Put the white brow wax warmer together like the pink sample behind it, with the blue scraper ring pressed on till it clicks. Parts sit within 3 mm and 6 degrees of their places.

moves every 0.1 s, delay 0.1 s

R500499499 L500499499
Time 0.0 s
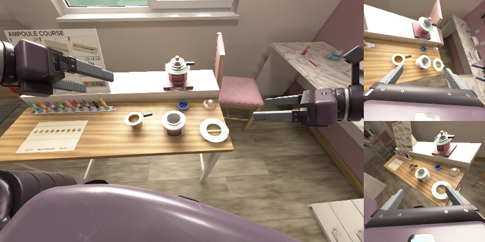C552 R554566312431557544567528569110e629562222 L447550319547569555588457479110e372553246

R500498499 L500498499
R500494499e500495500 L500495499e500495500
R500489499e500489500 L500489499e500489499
R500484498e500485500 L499484498e500484500
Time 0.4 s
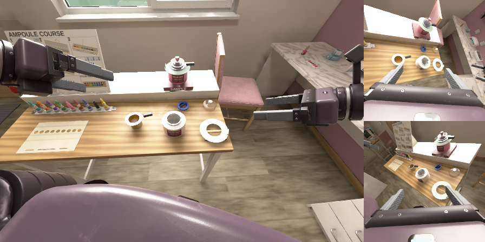C552 R554565312431557544567528569110e629562222 L447550320547569555588457479110e372553246

R500481498e500483502 L499480498e500482503
R500476499e500483505 L500476499e499479507
R500480499e500485504 L500481499e500482505
R500484499e500485501 L500484499e500483502
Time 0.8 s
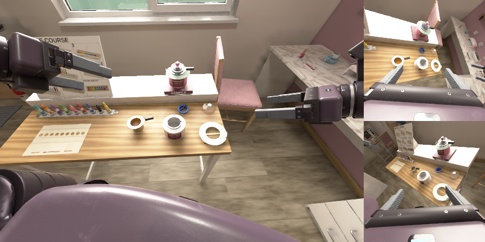C552 R554563313431557544567528569110e629562223 L447548320547569555588457479110e371552248

R499484499e499484500 L500483499e501483500
R500480498e500481501 L500480498e500480501
R500480498e500481500 L500480498e500480500
R500482499e500483501 L500482499e500482500
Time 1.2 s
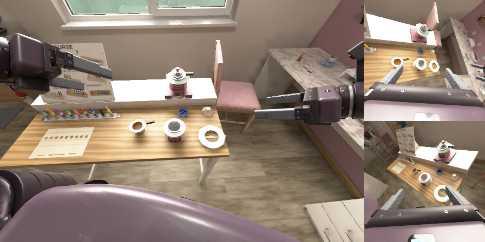C552 R554564312431557544567528569110e629563223 L447548319547569555588457479110e371553248

R500484499e500485501 L500484499e500484501
R500485499e500485501 L500485499e500485501
R500483499e500485501 L500483499e500483502
R500485498e500486500 L500485498e501484500
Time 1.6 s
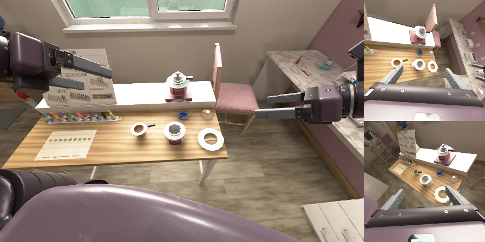C552 R554564313431557544567528569110e629562223 L447548320547569555588457479110e371552248

R500485498e500485500 L500484498e500484500
R499484498e500485501 L500484499e500484500
R500484499e500485501 L500485499e500485501
R500486499e500486501 L500486499e501485501
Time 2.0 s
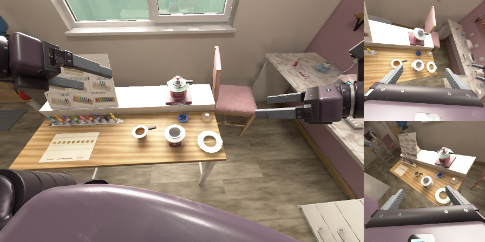C552 R554563312431557544567528569110e629562223 L447548320547569555588457479110e371552248

R500484499e500485501 L500484499e500484501
R500484498e500485501 L500484498e500484500
R500484498e500485500 L499484498e500484500
R499484498e500484501 L500484498e500484500
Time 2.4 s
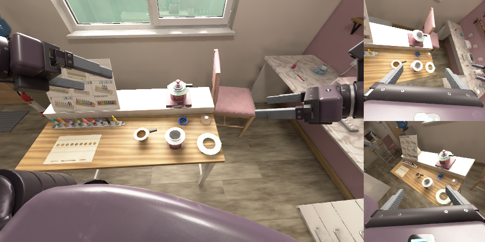C552 R554564312431557544567528569110e629562222 L447548319547569555588457479110e371552248

R500483499e500484502 L500482499e500483502
R500483499e500485502 L500483499e500484502
R500485499e499486501 L500485499e500485502
R500482499e499483501 L500482499e500482500
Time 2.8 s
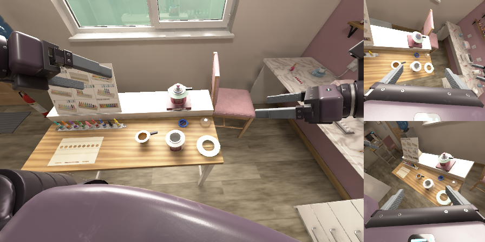C552 R554563312431557544567528569110e629562223 L447548319547569555588457479110e371552248

R500480498e500479500 L500480498e500479498
R500481498e500479498 L499482498e500481497
R500486498e500481497 L500486498e500483495
R500491499e500487498 L500490499e501488496
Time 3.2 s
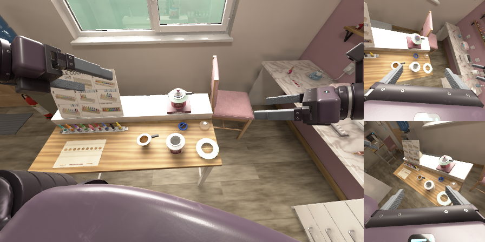C552 R554565312431557544567528569110e629563222 L446549319547569555588457479110e371553247

R500496499e500495500
Re500500501
L500499499
hold
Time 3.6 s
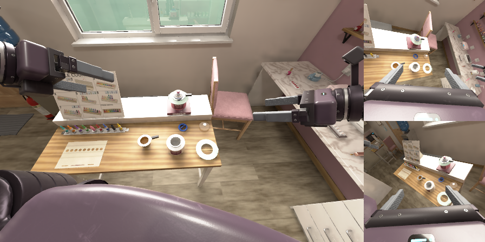C552 R554566312431557544567528569110e629562221 L447550320547569555588457479110e372553246

hold
R499513499500501499460
R499528501500503499460
R499540502500507497460
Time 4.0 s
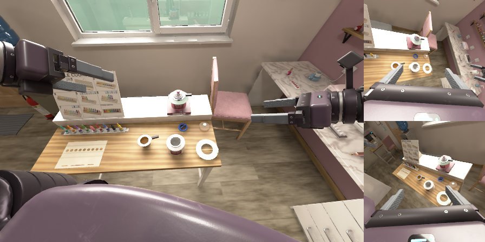C552 R554570313432558545568528568110e629562220 L447550319547569555588457479110e372553246

R499546502499511495500
R498548502498513494460
R498549503498515493460
R498548503498516493460
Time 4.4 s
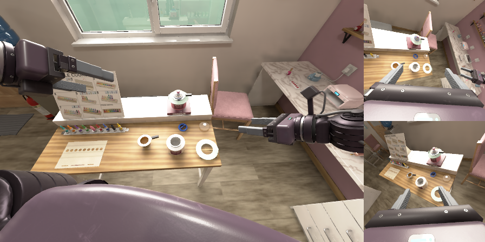C552 R553590315445564554580523555067e629561215 L447550320547569555588457479110e372553246

R498548502497516493472
R498547502496516493500
R498548502496516493500
R498548503496516494500
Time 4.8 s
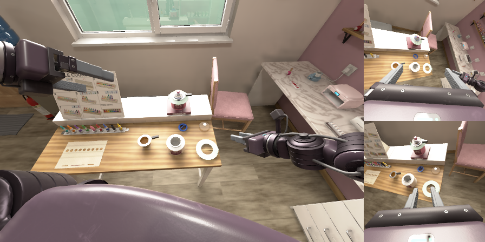C552 R552612316466571561593517533032e627572219 L447550320547569555588457479110e372553246

R498547503496516494500
R499547503495516494500
R499548503494516495500
R499548504494516495500
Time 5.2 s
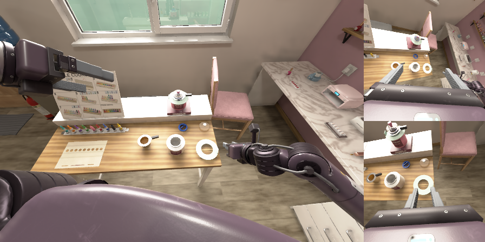C552 R552634318487578561599510508032e620587226 L447550319547569555588457479110e372553246

R500547505495516495500
R501547507494515496500
R502547509494515497500
R503546512495513497500
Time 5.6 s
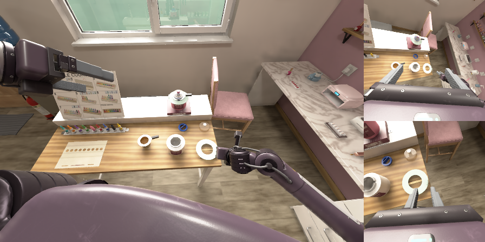C552 R552655322506584554599503484032e611600231 L447550319547569555588457479110e372553246

R504544514496510498500
R504535513498506499500
R504525511499503500500
R504512506500501500500
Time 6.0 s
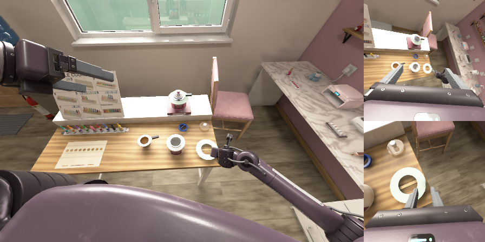C553 R553673327515586548596499471032e605604239 L447550319547569555588457479110e372553245

hold
hold
hold
hold
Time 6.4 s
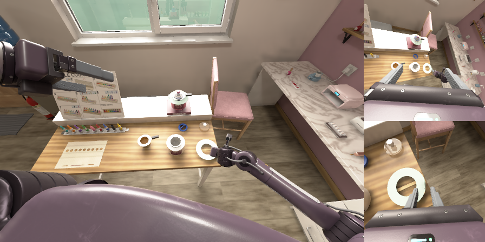C552 R553675328515587548596499471032e604604240 L447550319547569555588457479110e372553246

hold
hold
hold
hold
R502507503
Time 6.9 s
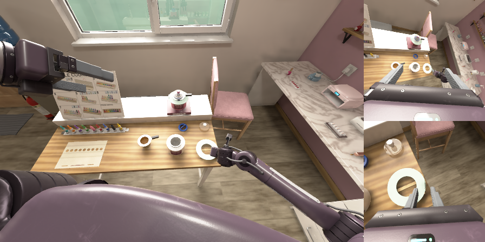C552 R554675328515586548596499471032e605604240 L447550319547569555588457479110e372553246

R504515508
R504519510
R503518510501500501500
R503514508
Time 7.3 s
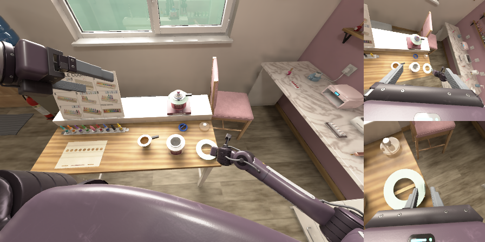C552 R555680332515587548596499471032e603604243 L447550319547569555588457479110e372553246

R502510505500499500468
R501506502
R501503500
hold
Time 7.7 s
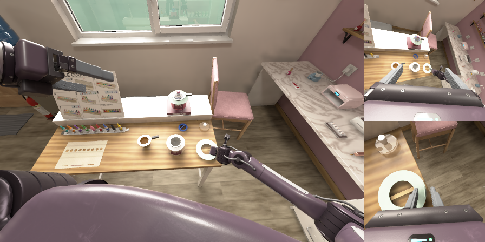C552 R555685335515586548596500471032e602604246 L447550319547569555588457479110e372553245

R501500499
hold
hold
hold
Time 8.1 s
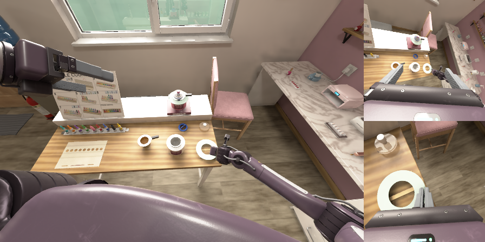C552 R556686335515586548596500471002e602604246 L447550319547569555588457479110e372553246

hold
R501488499
R501477499500499500500
R503472502500494500500
R504472505500488500500
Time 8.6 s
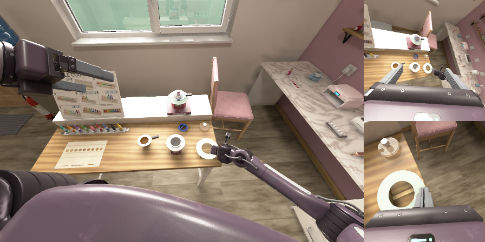C552 R556681335514586548596500472002e603604245 L447550319547569555588456479110e372553245

R504477507500484500500
R504484508500483500500
R505486509500482501500
R505486508500482501500
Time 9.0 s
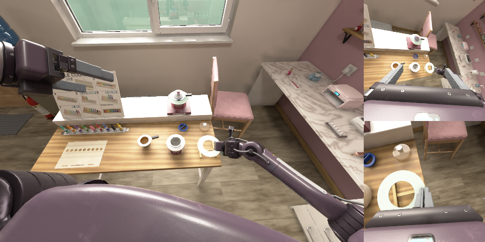C552 R557671338504586550600499494002e608599245 L447550319547569555588457479110e372553246

R505487507500482500500
R505487507500482500500
R505488506500482500500
R505488506500482500500
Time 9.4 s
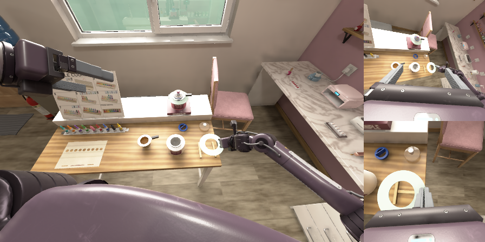C552 R559666342490586549598500521002e612594246 L447550319547569555588457479110e372553245

R506489506500483501500
R506490505500483501500
R506492504500482500500
R506492504500482500500
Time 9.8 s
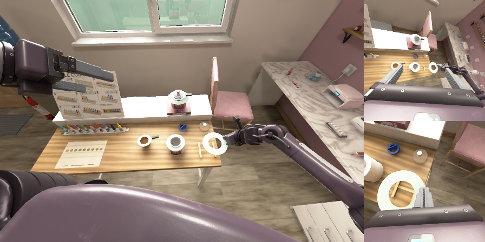C552 R561661345476586545588500547002e614589248 L447550319547569555588457479110e372553245

R505493503500482500500
R505494502500482500500
R505495502500482500500
R506496502500482500500
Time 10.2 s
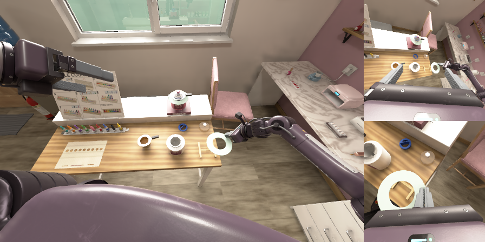C552 R563658346465586536572500569002e614585252 L447550319547569555588457479110e372553245

R505497501500483500500
R505497500500483500500
R504498499500482500500
R504498499500482500500
